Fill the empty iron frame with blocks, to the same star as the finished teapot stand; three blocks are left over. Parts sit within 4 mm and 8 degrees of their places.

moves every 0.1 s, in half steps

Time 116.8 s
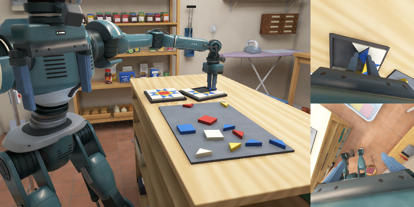C520 R455534356500600501445500416110e389491324 L573586557499600499546500411025e499522553

L504518498
L508508499
hold
hold
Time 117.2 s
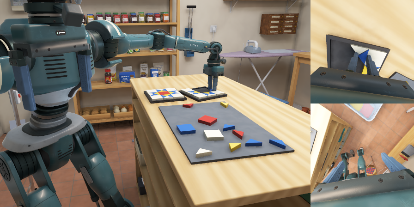C520 R455534356500600501445500416110e389491324 L574589557499600499546500411025e500523552

hold
L500500500
L500500500500500500510
L500500500500500500506
hold
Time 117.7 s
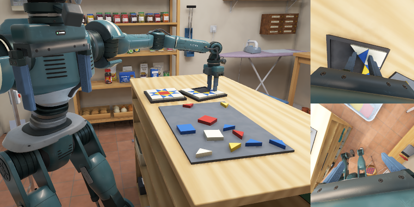C520 R455534356500600501445500416110e389491324 L574589557500600499546500411031e500523552

hold
L500498500
L500488500
L498478496500502500530
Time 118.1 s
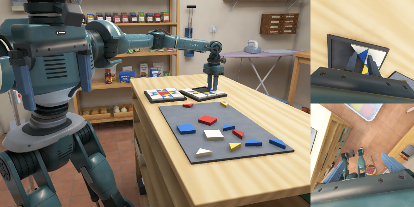C520 R455534356500600501445500416110e389491324 L574587556499600499546500411031e500522552

L496470481
L491468459500504500500
L485470424500508500500
L478476397500510500500
